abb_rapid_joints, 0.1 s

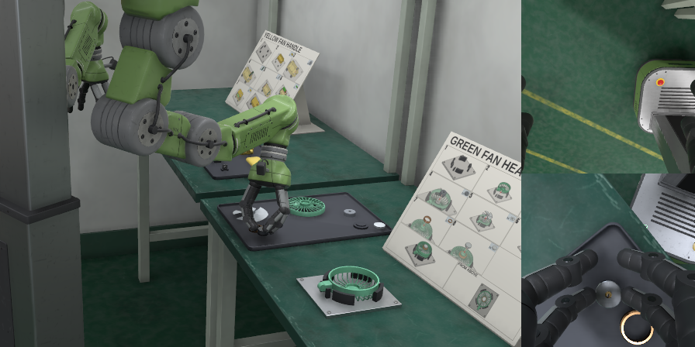R joints -4 -29 84 38 102 159 -1, 369 -213 40, -38 -16 -91, -39 92 0, 15, tips 19 -15 146, 18 15 146, -18 18 147, -18 -19 148. L joints 35 -21 85 52 110 160 165, 406 426 156, 0 0 -100, 0 -100 0, 126, tips 18 74 147, 18 -74 147, -18 -74 147, -18 74 147. Torso joints 713. Base. Camera -843 -1190 745, 73 59 -35, 64 -76 5
T_ROB_R: MoveAbsJ [-3.7,-28.9,84.4,38.1,101.8,158.7,-1.0], vmax, fine, tool0;
T_ROB_R: g_MoveTo 14.6;
T_ROB_R: Set_thumb [18.6,-15.3,146.3];
T_ROB_R: Set_index [18.4,15.3,146.4];
T_ROB_R: Set_middle [-18.4,18.3,147.3];
T_ROB_R: Set_ring [-18.4,-18.5,147.7];
T_ROB_L: MoveAbsJ [35.2,-20.6,85.4,52.1,109.8,159.6,164.7], vmax, fine, tool0;
T_ROB_L: g_MoveTo 126.1;
T_ROB_L: Set_thumb [18.4,74.0,146.6];
T_ROB_L: Set_index [18.4,-74.1,146.5];
T_ROB_L: Set_middle [-18.4,-74.1,146.5];
T_ROB_L: Set_ring [-18.4,74.1,146.5];
Set_torso [712.7];
Set_base [0.0,0.0,0.0];

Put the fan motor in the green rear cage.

T_ROB_R: MoveAbsJ [-1.1,-30.1,90.5,33.9,99.4,160.0,-5.2], vmax, fine, tool0;
T_ROB_R: Set_thumb [18.6,-15.3,145.8];
T_ROB_R: Set_index [18.4,15.2,146.6];
T_ROB_R: Set_middle [-18.4,12.3,145.3];
T_ROB_R: Set_ring [-18.4,-11.5,145.7];
Set_base [0.0,0.1,0.0];
